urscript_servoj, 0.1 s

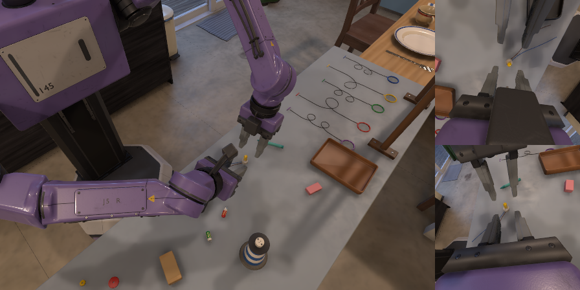R joints 85 8 82 60 126 55 -83, 565 157 812, -9 81 -58, 99 11 0, 32. L joints 138 18 12 91 0 -57 -62, 556 233 815, 2 -18 -98, -99 -11 0, 40. Torso joints 603. Camera 766 -133 1372, -40 44 -80, 72 69 2
servoj([1.4889, 0.1336, 1.4279, 1.0469, 2.2011, 0.9546, -1.4433]) # right
rq_move(168) # right
servoj([2.4093, 0.3154, 0.2152, 1.5831, 0.0062, -0.9996, -1.0764]) # left
rq_move(146) # left
set_torso([0.603])

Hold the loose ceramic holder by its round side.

servoj([1.4874, 0.1367, 1.4290, 1.0523, 2.2023, 0.9473, -1.4380]) # right
servoj([2.4098, 0.3159, 0.2154, 1.5842, 0.0051, -0.9983, -1.0778]) # left
